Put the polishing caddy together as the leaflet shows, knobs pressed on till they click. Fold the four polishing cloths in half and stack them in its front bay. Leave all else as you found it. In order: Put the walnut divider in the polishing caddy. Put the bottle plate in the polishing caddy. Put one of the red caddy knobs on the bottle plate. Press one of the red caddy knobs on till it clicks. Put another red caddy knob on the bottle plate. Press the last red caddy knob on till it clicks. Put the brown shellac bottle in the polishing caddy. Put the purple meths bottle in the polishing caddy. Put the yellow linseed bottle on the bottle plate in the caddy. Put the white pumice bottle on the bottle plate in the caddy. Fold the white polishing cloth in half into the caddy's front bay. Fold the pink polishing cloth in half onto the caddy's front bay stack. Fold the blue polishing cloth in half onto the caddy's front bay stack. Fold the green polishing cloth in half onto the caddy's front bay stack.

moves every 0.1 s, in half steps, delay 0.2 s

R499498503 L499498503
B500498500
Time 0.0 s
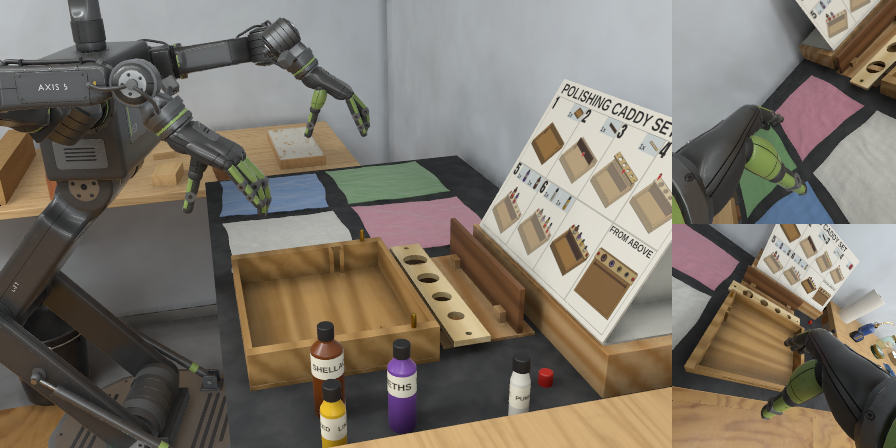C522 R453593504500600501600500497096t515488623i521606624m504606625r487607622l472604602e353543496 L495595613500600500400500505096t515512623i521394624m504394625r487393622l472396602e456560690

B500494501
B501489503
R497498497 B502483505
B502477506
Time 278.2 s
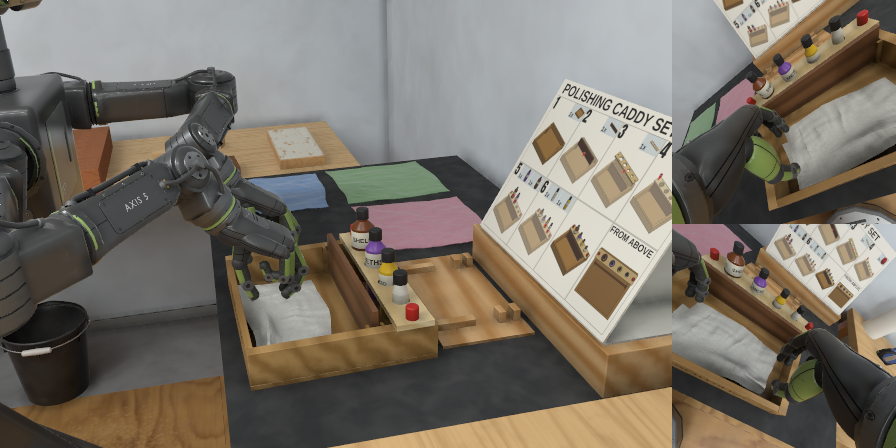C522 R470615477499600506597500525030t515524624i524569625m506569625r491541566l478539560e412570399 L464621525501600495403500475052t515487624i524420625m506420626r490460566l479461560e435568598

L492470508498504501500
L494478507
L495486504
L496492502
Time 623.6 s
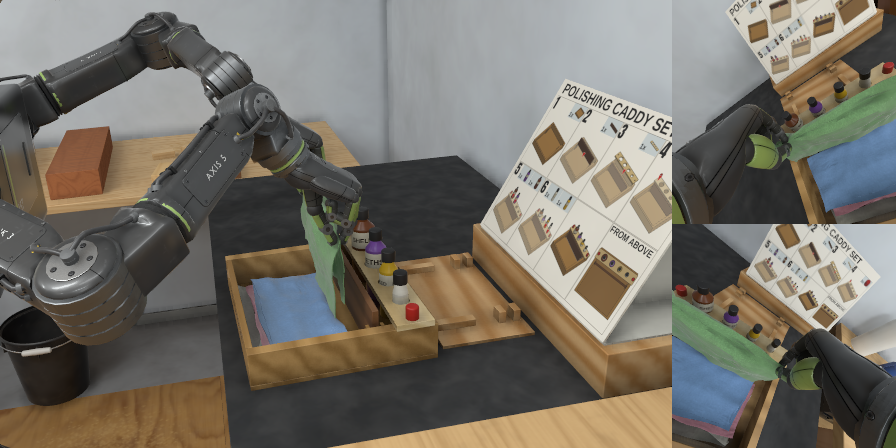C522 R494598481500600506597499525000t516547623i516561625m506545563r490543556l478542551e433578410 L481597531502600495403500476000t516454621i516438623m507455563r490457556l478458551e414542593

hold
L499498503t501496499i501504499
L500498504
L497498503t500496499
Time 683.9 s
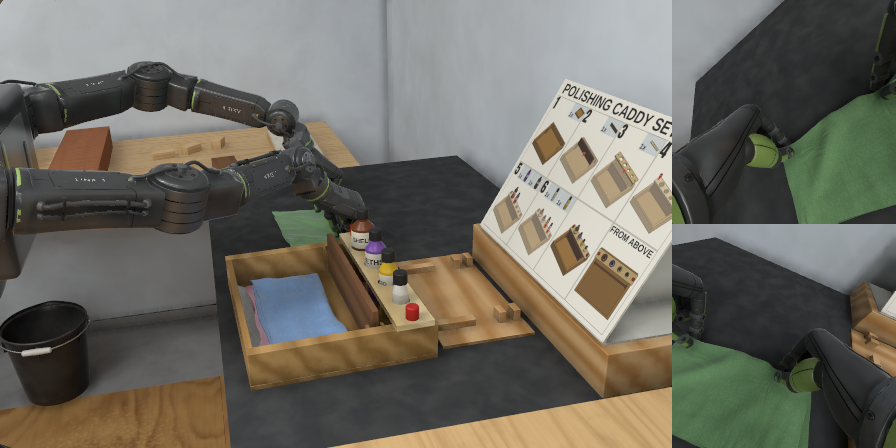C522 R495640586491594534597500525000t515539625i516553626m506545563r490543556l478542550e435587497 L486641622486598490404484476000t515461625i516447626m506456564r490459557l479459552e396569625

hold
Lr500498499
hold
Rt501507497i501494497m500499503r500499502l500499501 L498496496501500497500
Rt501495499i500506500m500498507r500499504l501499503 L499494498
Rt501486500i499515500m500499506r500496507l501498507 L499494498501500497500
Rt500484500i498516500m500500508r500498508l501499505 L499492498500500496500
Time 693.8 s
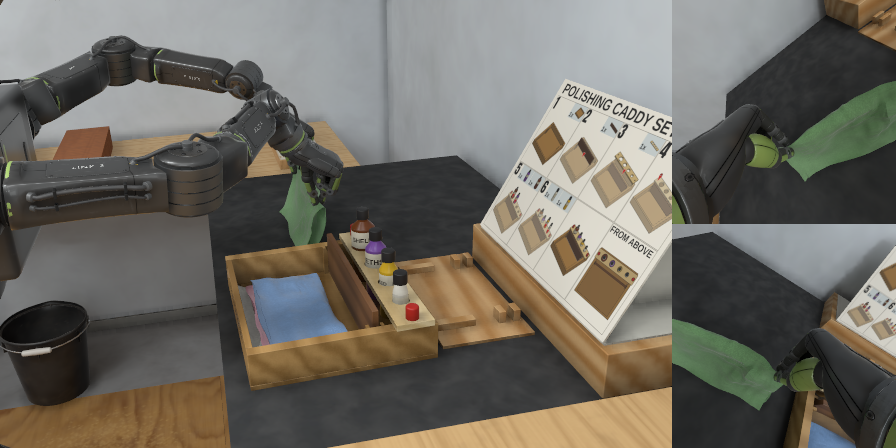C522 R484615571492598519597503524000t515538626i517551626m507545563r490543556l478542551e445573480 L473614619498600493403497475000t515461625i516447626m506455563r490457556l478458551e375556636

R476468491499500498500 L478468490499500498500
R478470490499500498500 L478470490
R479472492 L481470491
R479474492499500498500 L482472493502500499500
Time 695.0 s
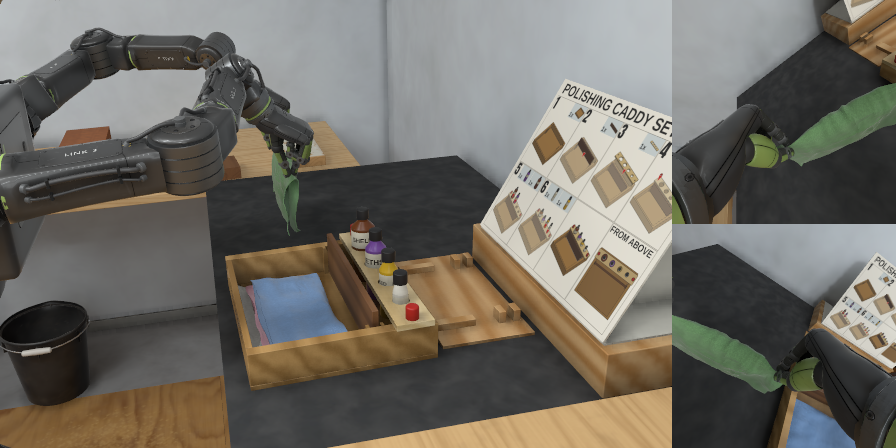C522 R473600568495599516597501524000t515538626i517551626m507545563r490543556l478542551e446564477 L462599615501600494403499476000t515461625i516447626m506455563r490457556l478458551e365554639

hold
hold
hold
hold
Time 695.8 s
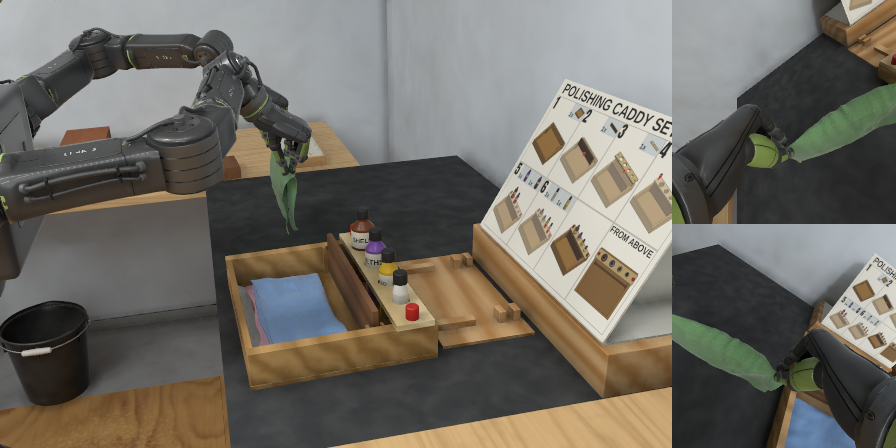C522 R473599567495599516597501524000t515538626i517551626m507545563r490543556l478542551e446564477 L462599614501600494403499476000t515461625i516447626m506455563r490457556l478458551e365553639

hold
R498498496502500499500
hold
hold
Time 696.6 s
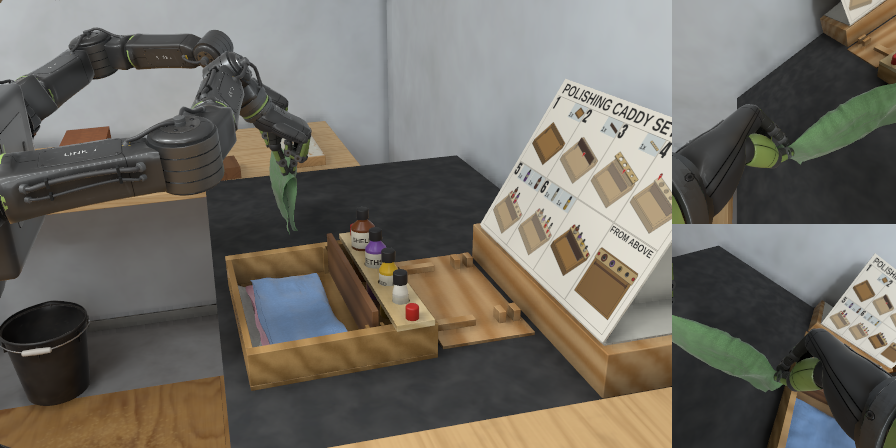C522 R472599567496598517597500524000t515538626i517551626m507545563r490543556l478542551e446564476 L461599614501600494403499476000t515461625i516447626m506455563r490457556l478458551e365553639

R492490491499500498500 L493490490
R493490488 L492490491
R491490489498500501500 L491490489
R490490487 L489490485
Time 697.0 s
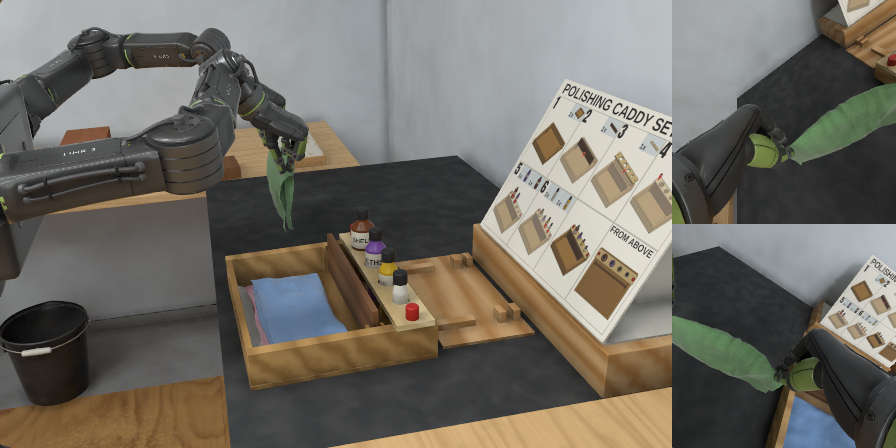C522 R471598566496599517597500524000t515538626i517551626m507545563r490543556l478542551e447563475 L460597613501600494403499476000t515461625i516447626m506455563r490457556l478458551e364553639

R489490485 L488488483
R490490482 L490488482
R491490478 L491488478
R489490474499500498500 L489490474
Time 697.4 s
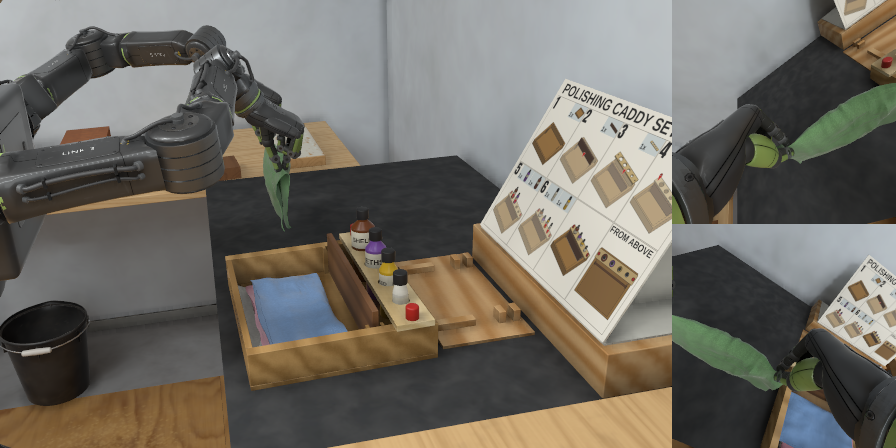C522 R469596564496599516597500524000t515538626i517551626m507545563r490543556l478542551e447562472 L458596610501600494403499476000t515461625i516447626m506455563r490457556l478458551e364553639

R487490471e503490477 L487490471
R488490466498500501500 L488490466
R489490459 L489490459
R489492455 L489492455
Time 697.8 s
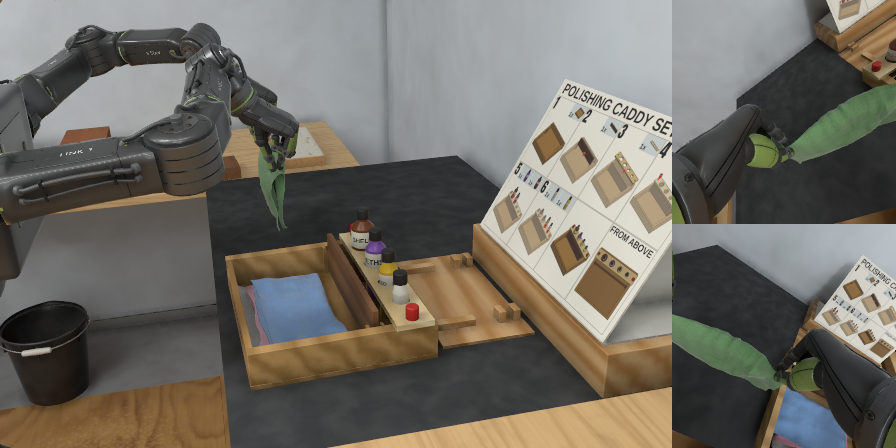C522 R467594558497599515597500524000t515538626i517551626m507545563r490543556l478542551e448561467 L456594605501600494403499476000t515461625i516447626m506455563r490457556l478458551e364551639

R489494448497500499500 L489492448e514484492
R489494444 L488494442e520478487
R490494437 L488494437
R491494432 L490494435
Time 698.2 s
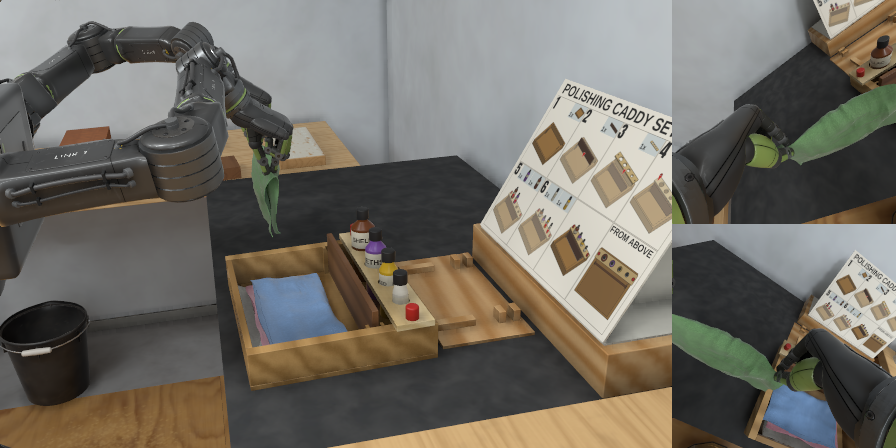C522 R465593548497599514597500524000t515538626i517551626m507545563r490543556l478542551e449561458 L454593595501600494403500476000t515461625i516447626m506455563r490457556l478458551e367548637

R492496430498500501500 L492494431
R493496429497500499500e491494434 L493496427
R495498426e488498431 L495498426
R496496425497500499500e485504430 L495496426
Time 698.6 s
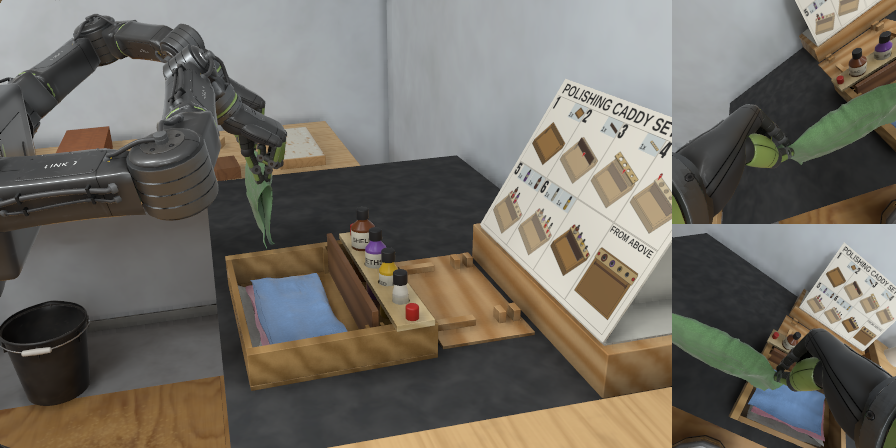C522 R464593534497599513597500524000t515538626i517551626m507545563r490543556l478542551e448561444 L452592581501600494403499476000t515461625i516447626m506455563r490457556l478458551e375544633

R498498425e482506432 L496496425
R500498424 L497498423
R500500424498500501500 L501498426
R502500428496498502500 L502500428
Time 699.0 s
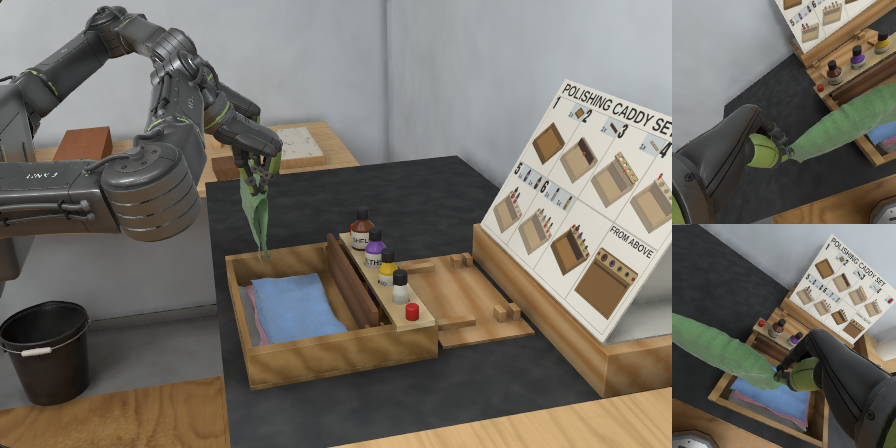C522 R464593518498599512597499524000t515538626i517551626m507545563r490543556l478542551e444562429 L452592566501600494403499476000t515461625i516447626m506455563r490457556l478458551e385539625

R501500432 L501500432e545478452
R500500435497500499500 L501500436
R500500439 L501500441
R502502445 L500502444
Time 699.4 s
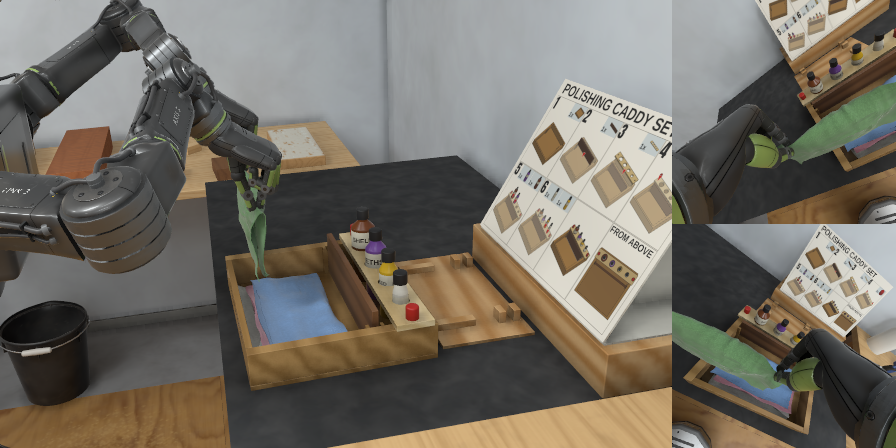C522 R464593503497599510597500525000t515538626i517551626m507545563r490543556l478542551e437564415 L452592550500600494403499476000t515461625i516447626m506455563r490457556l478458551e395534615

R502502449498500501500 L500502450499500498500
R502502454 L503504455
R502504460497500499500 L502504460
R502504464 L500504465
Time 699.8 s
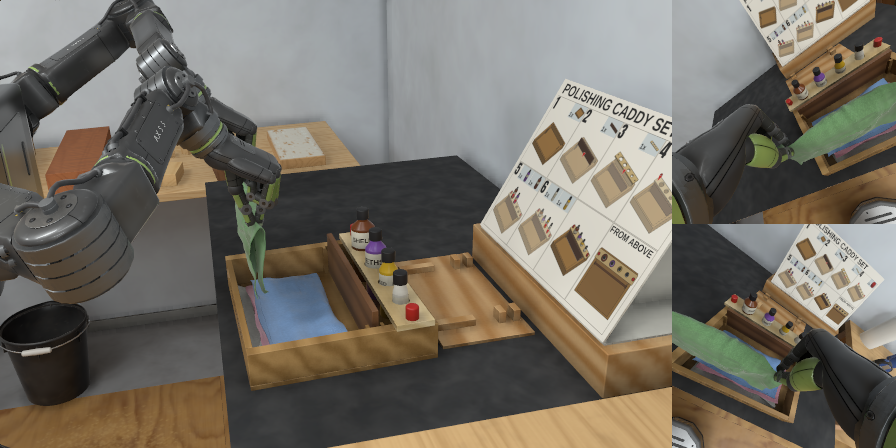C522 R465594491497600509597500525000t515538626i517551626m507545563r490543556l478542551e430566405 L453593539501600494403500476000t515461625i516447626m506455563r490457556l478458551e402533606

R500504470 L500506470
R499506472 L500506474
R499506478 L499506478
R499506483 L499506483
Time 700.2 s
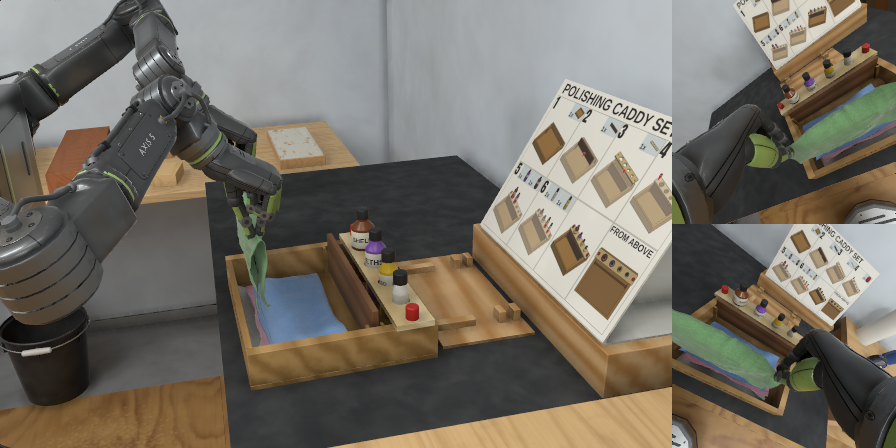C522 R466595483498600509597500525000t515538626i517551626m507545563r490543556l478542551e425567399 L454595531501600494403500476000t515461625i516447626m506455563r490457556l478458551e406533600

R500506485 L501508487
R500508489 L500508489
R499508492 L499506492
R499508494 L498506494
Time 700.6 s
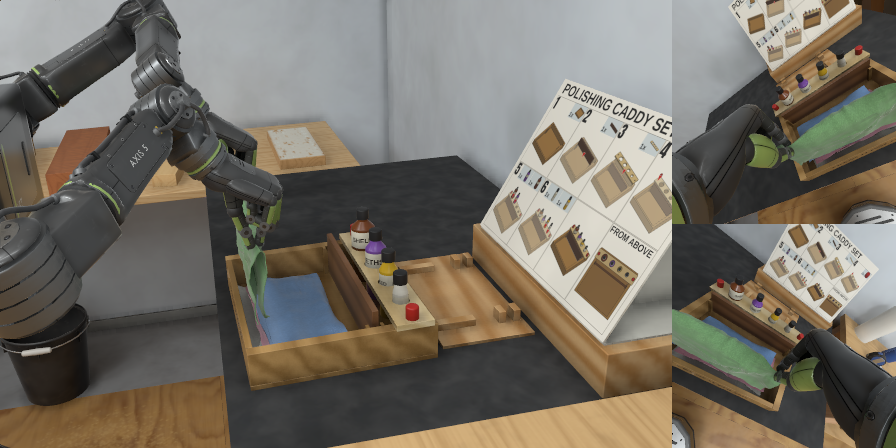C522 R467597479498600509597500525000t515538626i517551626m507545563r490543556l478542551e422568397 L454597527501600494403500476000t515461625i516447626m506455563r490457556l478458551e408533597

R498506494 L498508496
R498506496 L498508496
R499506498 L497506499
R500504500 L497506499e501496493
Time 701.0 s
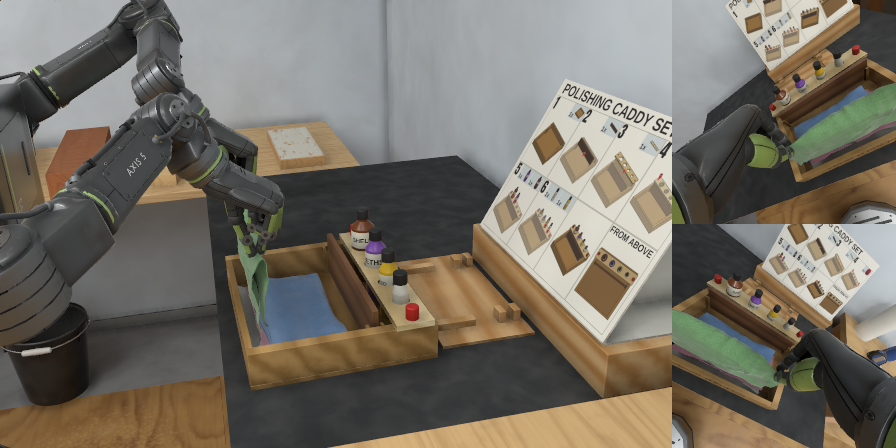C522 R467599477498600509597500525000t515538626i517551626m507545563r490543556l478542551e420569395 L454599525501600494403500476000t515461625i516447626m506455563r490457556l478458551e410534595

R498504501 L497506499e501498493
R497504499 L498504501
R497504499 L498504501
R498502501 L498502501
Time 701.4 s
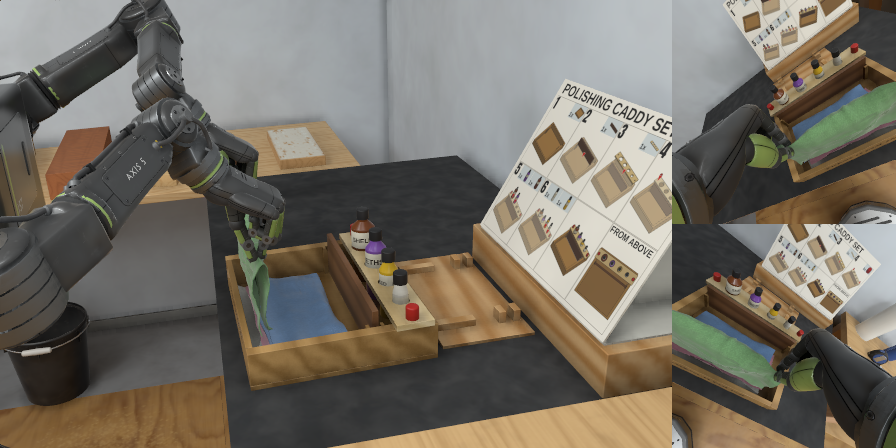C522 R467601477498600509597500525000t515538626i517551626m507545563r490543556l478542551e420570395 L454600525501600494403500476000t515461625i516447626m506455563r490457556l478458551e410534595

hold
hold
R496498502
hold
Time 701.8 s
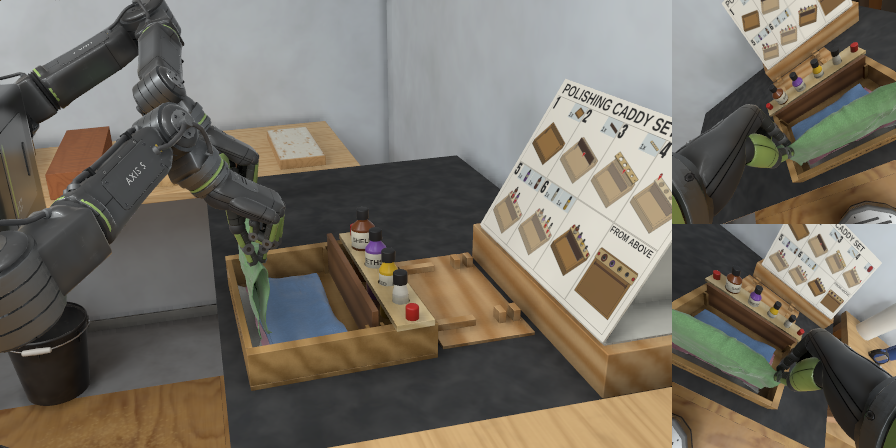C522 R467602476498600509597500525000t515538626i517551626m507545563r490543556l478542551e420570395 L454601525501600494403500476000t515461625i516447626m506455563r490457556l478458551e410535594

hold
hold
L497500503
R498498505 L496500506
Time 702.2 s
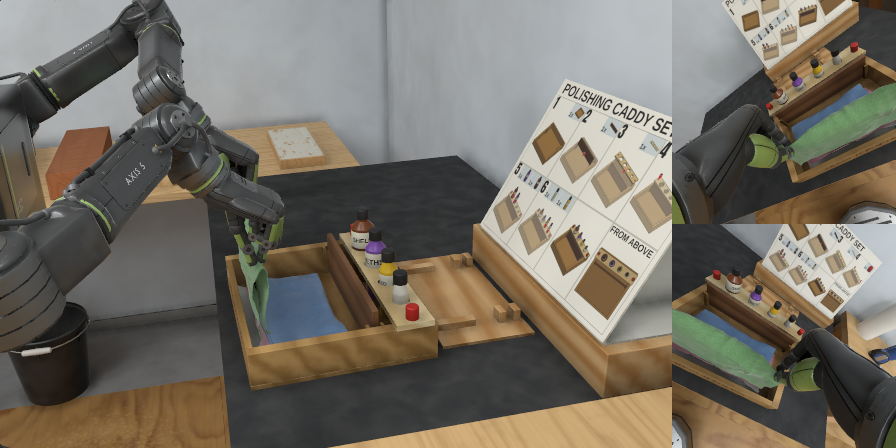C522 R467602476498600509597500525000t515538626i517551626m507545563r490543556l478542551e419570395 L454601525501600494403500476000t515461625i516447626m506455563r490457556l478458551e410535594

Re504492500
hold
hold
hold
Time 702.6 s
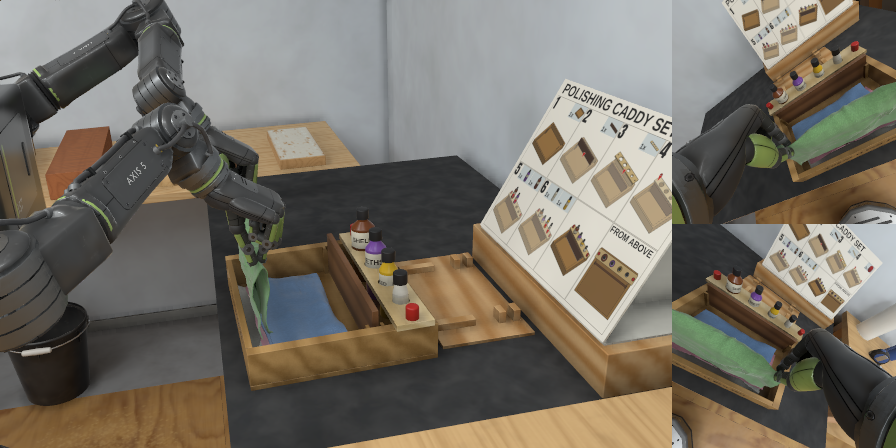C522 R467602477498600508597500525000t515538626i517551626m507545563r490543556l478542551e420569395 L454601525501600494403500476000t515461625i516447626m506455563r490457556l478458551e410535595

hold
R498500501 L498500501
R496504502 L496504502
R496506502 L496508502
R496508502 L496508502
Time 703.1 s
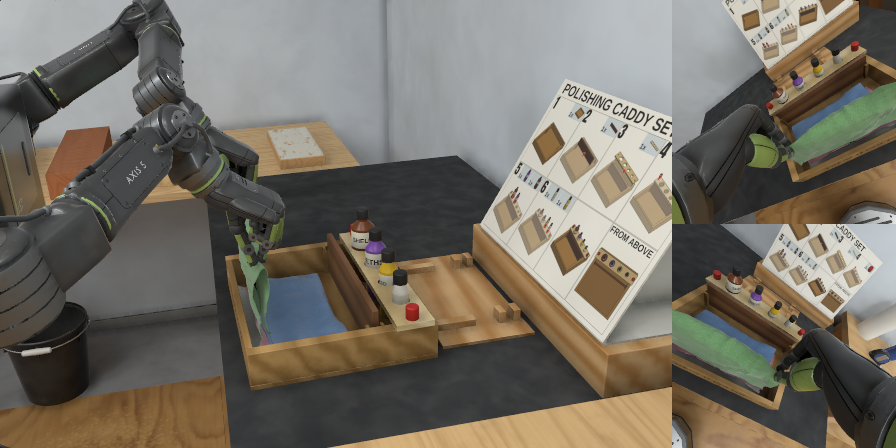C522 R467603477498600509597500525000t515538626i517551626m507545563r490543556l478542551e420569395 L454602525501600494403500476000t515461625i516447626m506455563r490457556l478458551e410535595

R496508500 L496508502
R496510500 L496510502
R498510501 L498510501
R501512502 L500510500
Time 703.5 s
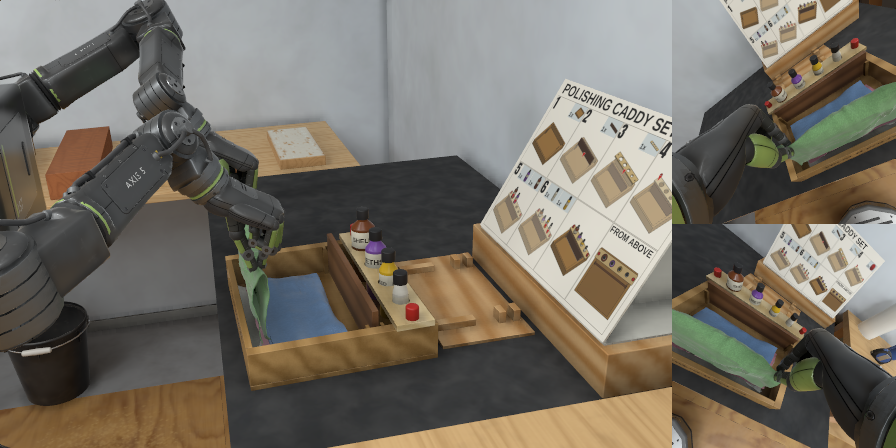C522 R467605477498600509597500525000t515538626i517551626m507545563r490543556l478542551e419570394 L454604525501600494403500476000t515461625i516447626m506455563r490457556l478458551e411536595

R503510503 L501512502
R503510503 L504512505
R506510504 L507512506
R509512505 L509510505
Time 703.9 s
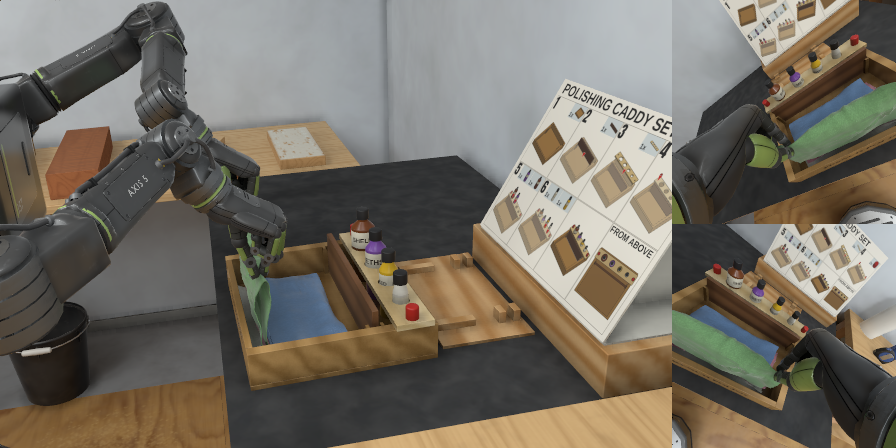C522 R468608477498600509597500525000t515538626i517551626m507545563r490543556l478542551e419571395 L455607525501600494403500476000t515461625i516447626m506455563r490457556l478458551e412538595

R511512506499500498500 L511512504
R515512504 L513512505
R516512506 L516514506
R518514506 L518514507
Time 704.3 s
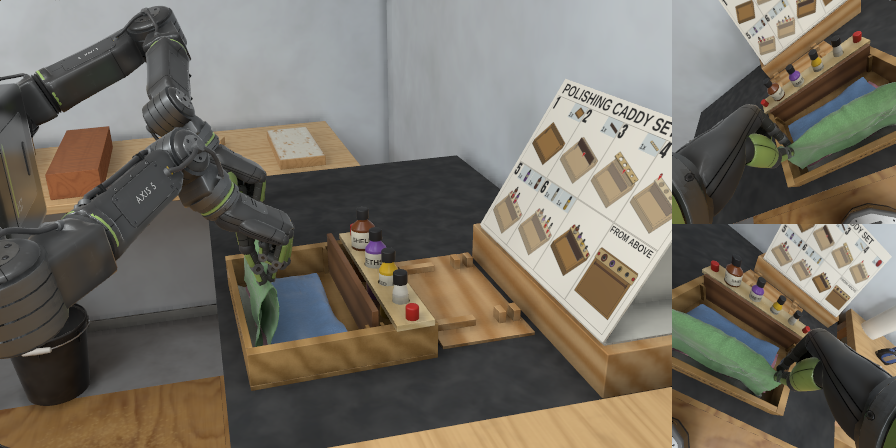C522 R471611478498600509597500525000t515538626i517551626m507545563r490543556l478542551e420572396 L458610526501600494403499476000t515461625i516447626m506455563r490457556l478458551e413540595

R520514507 L520514507
R520514507 L520514507
R520516507 L520516507
R522516506 L521518508
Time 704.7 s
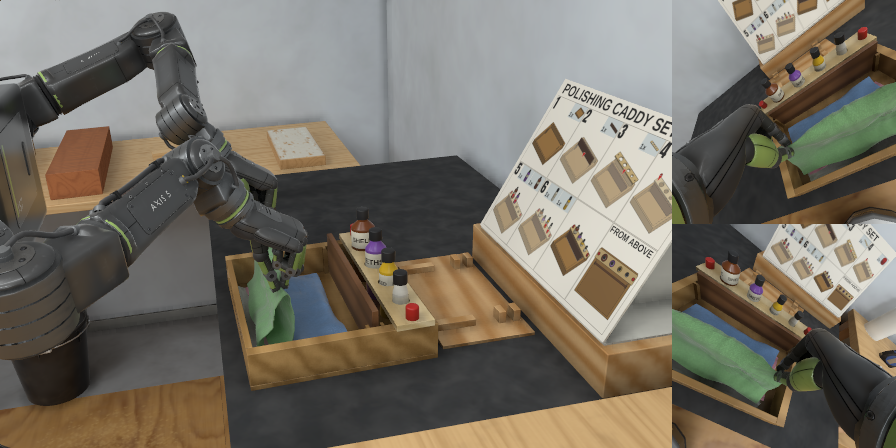C522 R475614479498600509597500525000t515538626i517551626m507545563r490543556l478542551e423574398 L462614527501600494403499476000t515461625i516447626m506455563r490457556l478458551e414543594

R523516508 L521518508501500497500
R523518508501500497500 L523518508
R523518508500500496500 L523518508501500497500
R520518507 L521518508500500496500
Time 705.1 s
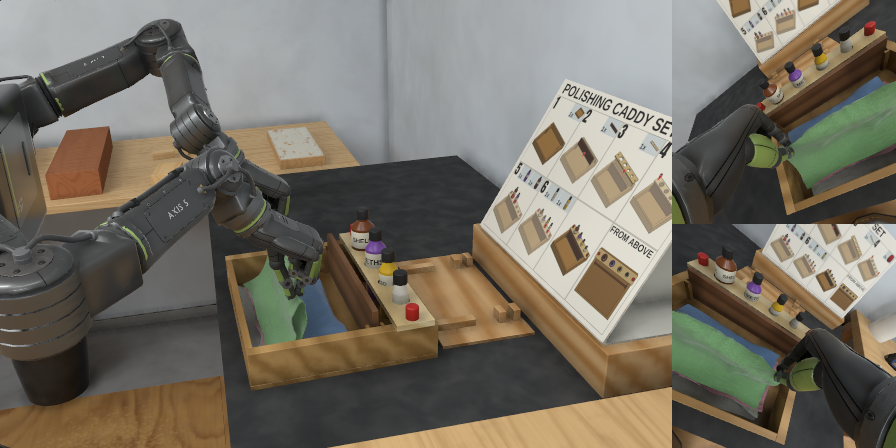C522 R481618480498600509597499525000t515538626i517551626m507545563r490543556l478542551e425576400 L468618528502600495403500476000t515461625i516447626m506455563r490457556l478458551e415546594

R520518507500500496500 L521518508
R520520507 L521520508500500496500
R520520507500502496500 L518520507
R518518507502500495500 L518520506502500495500
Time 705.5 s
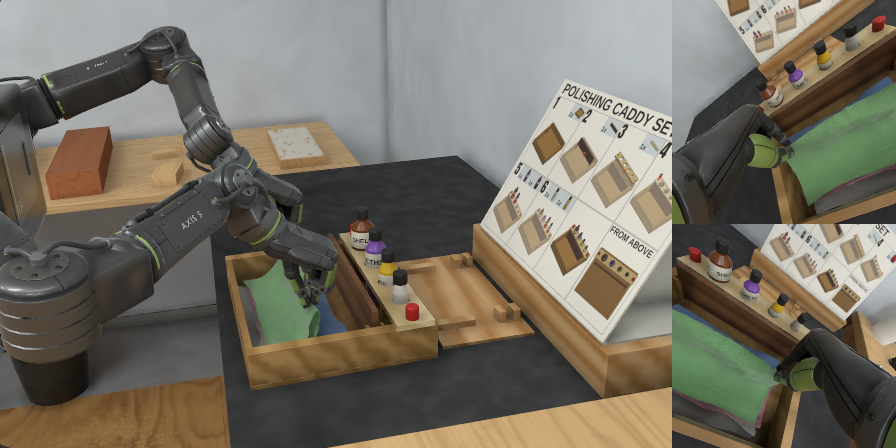C522 R486623481501600509597497525000t515539626i517551626m507545563r490543556l478542551e426578402 L473623530504600495403503476000t515461625i516447626m506455563r490457556l478458551e417550593

R516518506502500495500 L516520506501500493500
R513518505500500496500 L513518505
R512516503499500494500 L511514504500500496500
R511514504501500493500e504500505 L511514504501500493500
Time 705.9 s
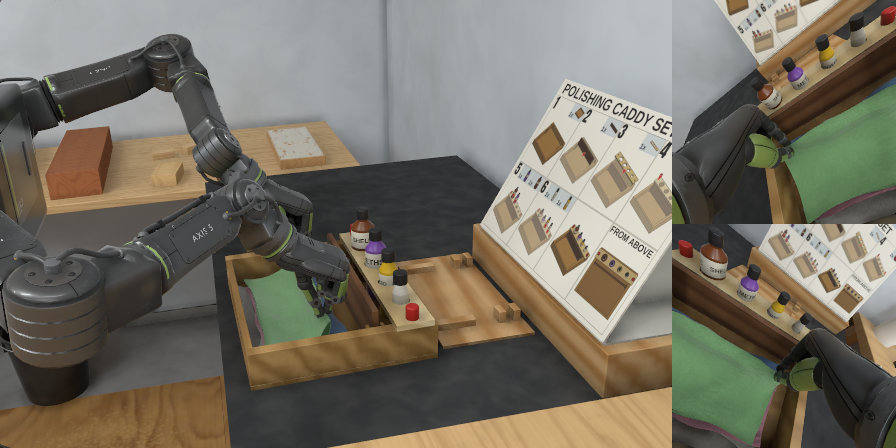C522 R490628483504599510597494524000t515539626i517551626m507545563r490543556l478542551e427580403 L477627531507600496403506476000t515461625i516447626m506455563r490457556l478458551e418553593

R508514503502500495500e504500505 L509514505
R508510503502500495500e502508504 L508512503502500495500
R506508504500500496500 L506508504
R505506502500500496500 L503508503500498496500
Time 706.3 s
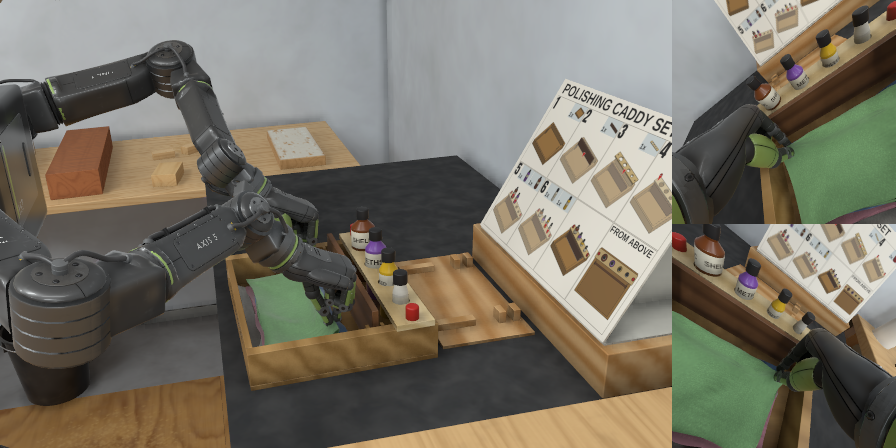C522 R493631483508599511596490525000t515539626i517551626m507545563r490543556l478542551e428581404 L480631531511599497403510476000t515461625i516447626m506455563r490457556l478458551e419556592

R503506503 L503506503
R501504502501500497500 L502504504501500497500
R501502502 L502502504
R501502502 L501504502
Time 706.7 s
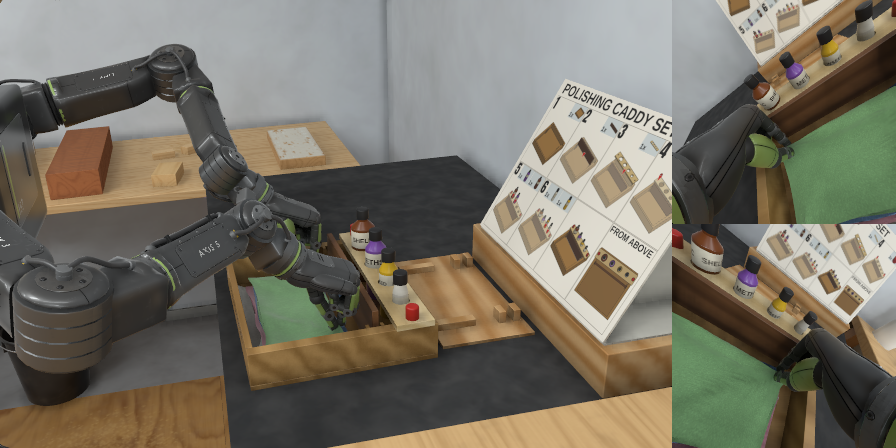C522 R494633484510599512596487525000t515539626i517551626m507545563r490543556l478542551e428583404 L481632532513599497404512476000t515461625i516447626m506455563r490457556l478458551e419557591

R501502502499500498500 L501504502499500498500
R501502502
hold
L498498501
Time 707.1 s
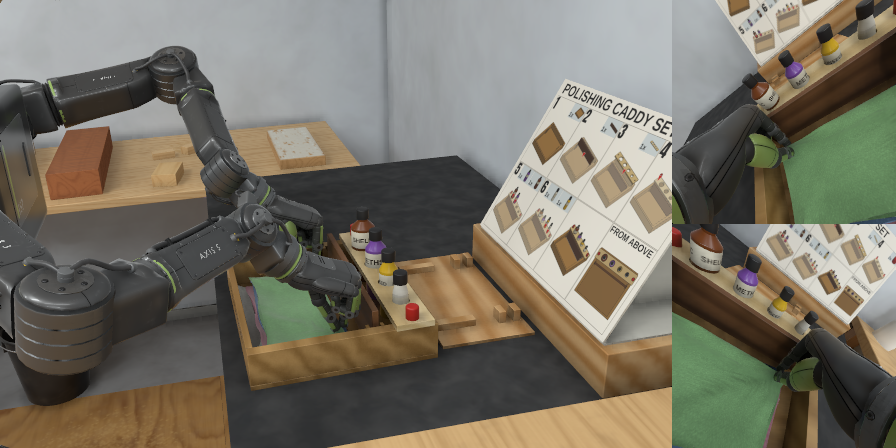C522 R495634484511599512596487525000t515538626i517551626m507545563r490543556l478542551e428583405 L482634532514599497404513476000t515461625i516447626m506455563r490457556l478458551e419558591

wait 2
Ri502487495
Rt501510496i501493497m500500502r500499502l500499501 Lt501491497i502508497m500500502r500501502l500501501
Rt501499498i500504499m500499507r500499504l501498505 Lt500501498i500497499m500500505r500501504l501502505
Rt501492499i499512500m500500508r500496507l500499506 Lt500509499i499490500m500502508r500503507
Rt501491499i499513500r500498507l501498507 Lt500510499i498489499m500501508r500502507l500501504
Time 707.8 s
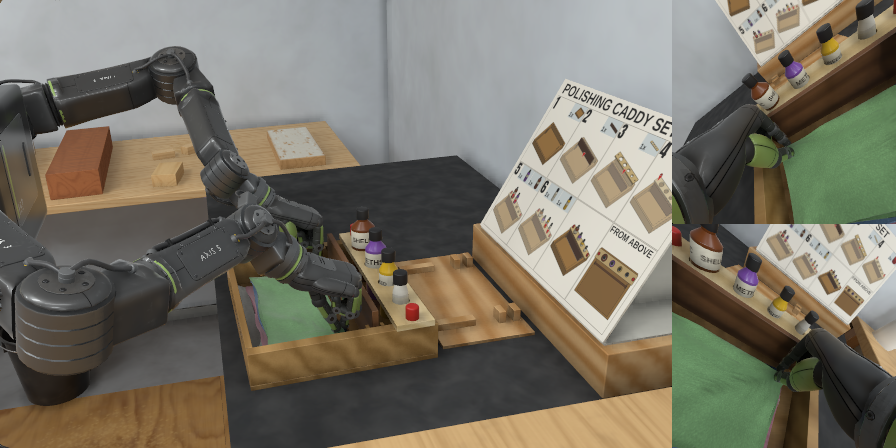C522 R495634484511599512596486525000t514538625i516553625m507544566r490542558l478541552e428583405 L482634532514599497404513476000t515462625i517446626m506455565r490458558l478459553e419558591

Rt500492500m500501503r500499505 Lr500501505
Ri499503500m500500502r500501503 Lt500503500i499496500r500500502l500500502
Rt500499500r500500502l500500501 Lm500500502r500500502
Ll500500502
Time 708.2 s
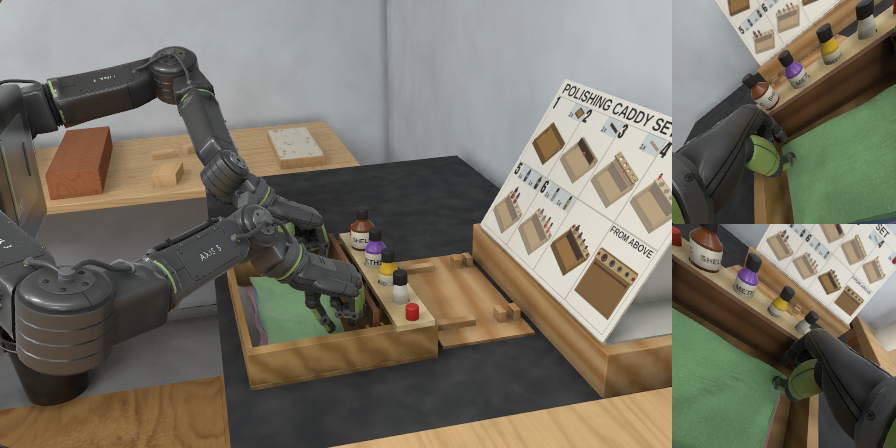C522 R495634484511599512596486525010t515529624i515565625m507545572r490540565l479539559e428583405 L482634532514599497404513476010t515471624i515436625m506456573r490460565l478460557e419558591

R496498500m500499501 L496498502
hold
Rm500499501 L496498502l501501501
R496496502 L496498502
L496496502
R496496502 L496496500
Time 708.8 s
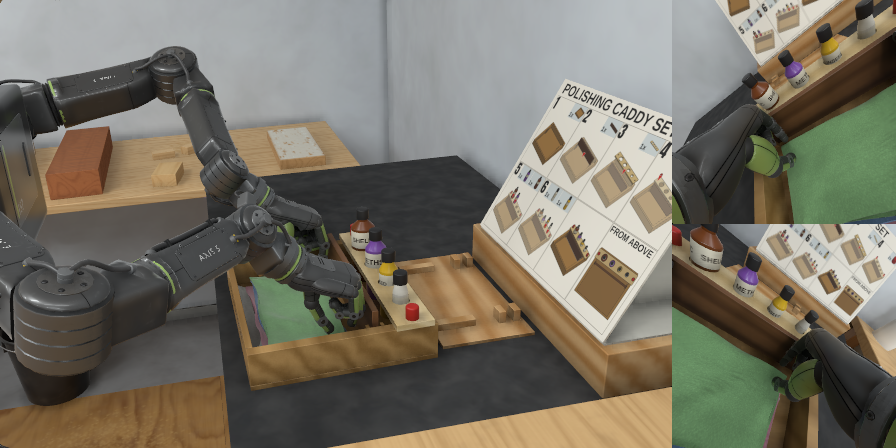C522 R494634484511599512596486525010t515529624i515564625m507543574r490540566l479539560e428583404 L481634532514599497404513476010t515471624i515435625m506457574r490460566l479461559e419558591

hold
R496496502
R496494502 L496496502
R496492502 L496492502
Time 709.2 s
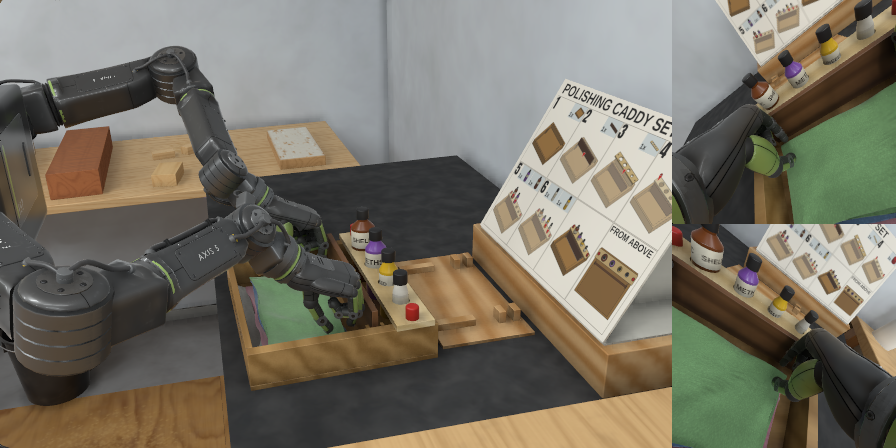C522 R494634484511599512596486525010t515529624i515564625m507543574r490540566l479539560e428583404 L481633532514599497404513476010t515471624i515435625m506457574r490460566l479461559e419558591

R496490502 L497488503
R496488502 L499488503
R498486501 L498488501
R498486501 L498486501
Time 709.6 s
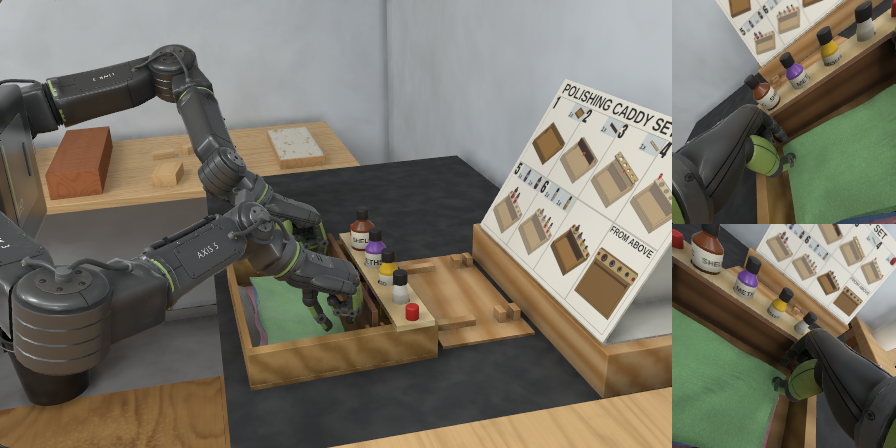C522 R494632484511599511596486525010t515529624i515564625m507543574r490540566l479539560e428583404 L481632532514599497404513476010t515471624i515435625m506457574r490460566l479461559e419557591

R498486501 L498484501
R496484502 L496484502
R496480502 L496482502
R496478502 L496478502
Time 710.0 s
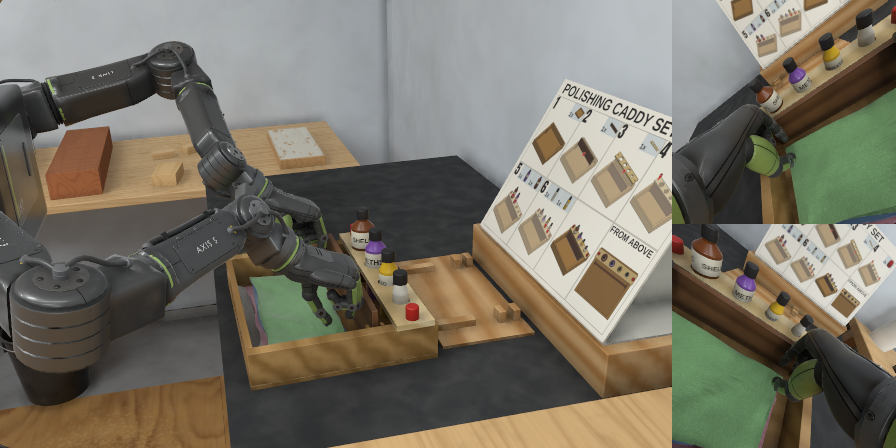C522 R494630483511599512596486525010t515529624i515564625m507543574r490540566l479539560e428582404 L481629532514599497404513476010t515471624i515435625m506457574r490460566l479461559e418555592

R496474502 L496474502e497478497
R496470502 L496472500e497478497
R494464501501500502500 L495466498
R492462501 L494462501499500503500
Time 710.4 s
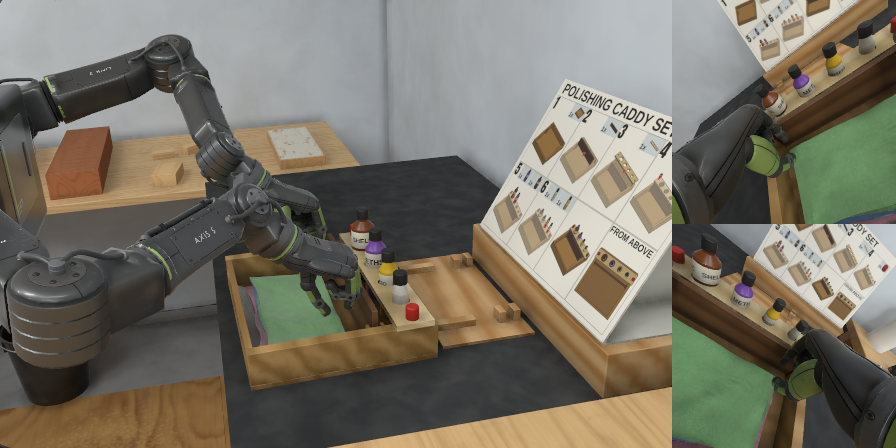C522 R494625483511599511596486525010t515529624i515564625m507543574r490540566l479539560e428580404 L481624532514599497404513476010t515471624i515435625m506457574r490460566l479461559e418551592

R492462501499500503500 L492462501
R492464501499500503500 L492464501499500503500
R492468501499500503500 L494470501499500503500
R494474501499500503500 L494474501499500503500
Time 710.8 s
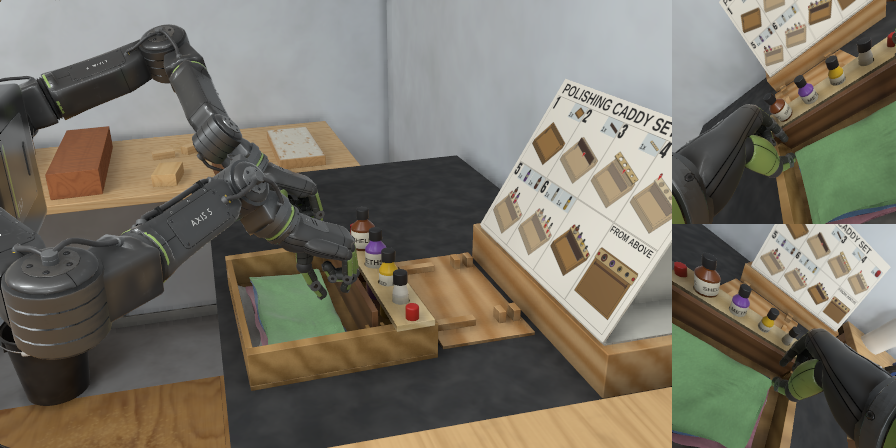C522 R492617483509599511596488525010t515529624i515564625m507543574r490540566l479539560e428577403 L479617531513599497404511476010t515471624i515435625m506457574r490460566l479461559e416547593

R496484500 L496484500
hold
hold
hold
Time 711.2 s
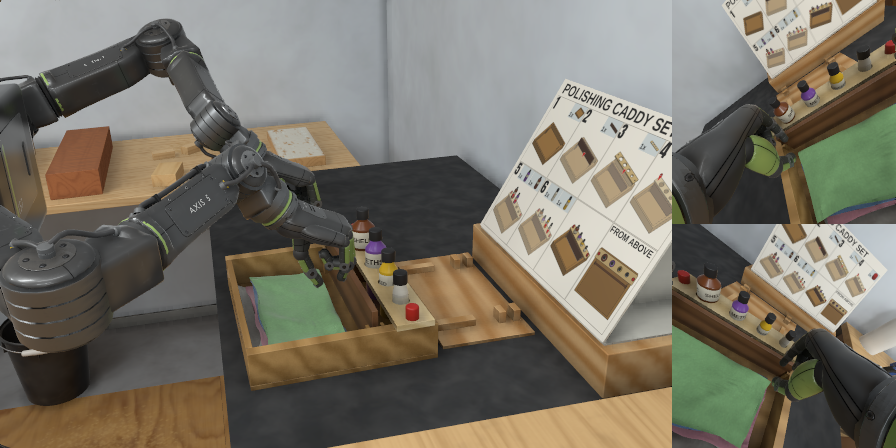C522 R492614483508599511596490525010t515529624i515564625m507543574r490540566l479539560e428576403 L479614531511599497404510476010t515471624i515435625m506457574r490460566l479461559e415545593

R496490502t500488500i500512500 L494490501t500513500i500488500
R491482499497500499500t500476500i500524500 L490482502502500499500t500525500i500476500
R488476498t500466500i500533500 L487476501t500534500i500467500
R486472497t500469499i500530498 L486474502501500502500t500530498i500471498
R483470496498500501500t500481498 L484470503501500502500t500518498
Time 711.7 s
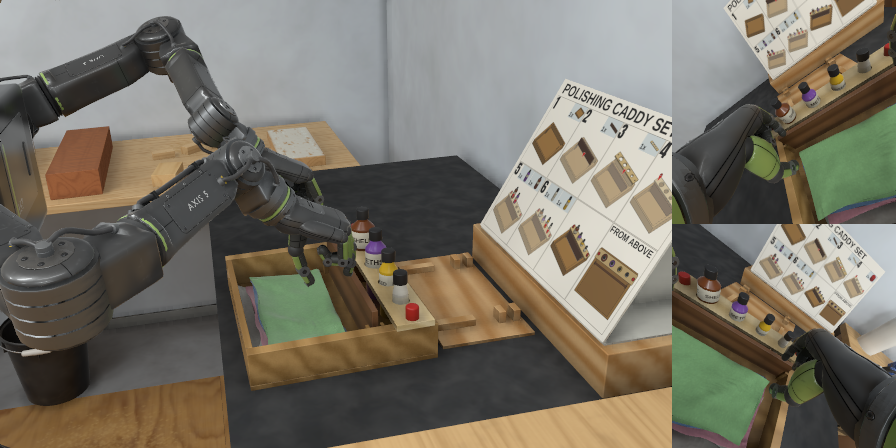C522 R491611483508599510596489525044t515507625i515588626m507543574r490540566l479539560e428575403 L478611531512599497404511476045t515494625i515411626m506457574r490460566l479461559e415543593

R483468496 L483466501
R481464495497500499500 L478464501
R477462492e492480492 L476464504502500499500e493488503
R475458487 L472460505e485476506
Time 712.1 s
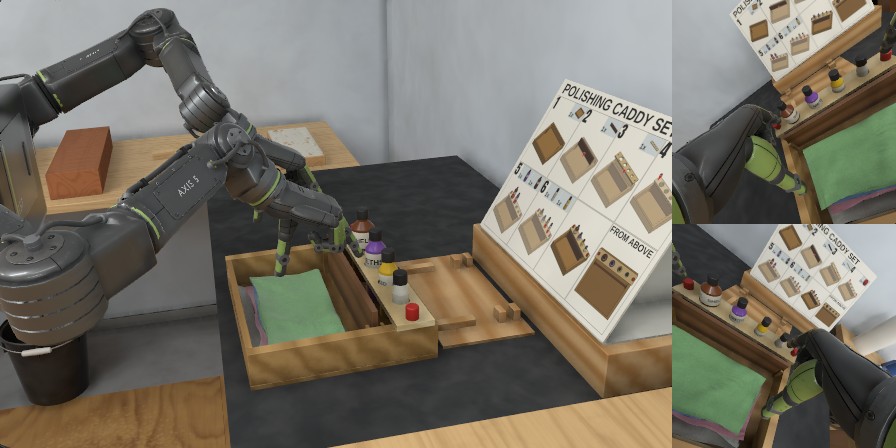C522 R487605481508599509596490525071t515488623i515606624m507543574r490540566l479539560e427572402 L474604531511599498403510476072t515512623i515395624m506457574r490460566l479461559e412539594

R473458483497502499500 L468460507501500502500e481468506
R470458480 L465458509e479470511
R469458478498500501500 L462458512
R468460477 L461458515502498499500
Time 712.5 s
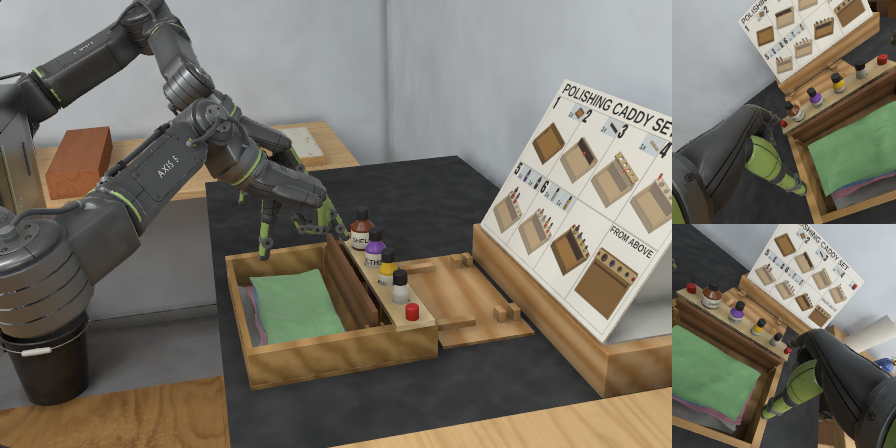C522 R482596477510599507596489524072t515488623i515606624m507543574r490540566l479539560e424568399 L468596532510599499403510476072t515512623i515395624m506457574r490460566l479461559e408533597

R469460474497500499500 L461462515
R469464472 L461464517503500501500
R471466473498500501500 L462468518
R476472473498500501500 L465472519
